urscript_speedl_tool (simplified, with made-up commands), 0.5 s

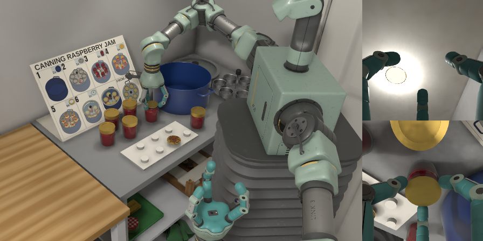R -70 842 1282, 0 100 0, 56 0 83, 50, tips 0 -32 147, 29 17 146, -29 17 147. L 100 532 537, 0 -100 0, -19 0 98, 72, tips 0 44 146, 38 -22 146, -38 -22 146. Base. Camera 926, 3 58 81, 100 -6 0

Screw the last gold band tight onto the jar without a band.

right: speedl(in_tool([-0.001, 0.000, -0.001, 0.00, 0.00, 0.00]), a=5)
right: rq_move(146)
right: set_thumb([0.000, -0.016, 0.001])
right: set_index([0.011, 0.007, 0.000])
right: set_middle([-0.012, 0.006, 0.001])
left: speedl(in_tool([0.000, 0.000, 0.000, 0.00, 0.00, 0.00]), a=5)
left: rq_move(126)
left: set_thumb([0.000, 0.000, 0.000])
left: set_index([0.000, 0.000, 0.000])
left: set_middle([0.000, 0.000, 0.000])
set_base([0.000, 0.000, 0.000])
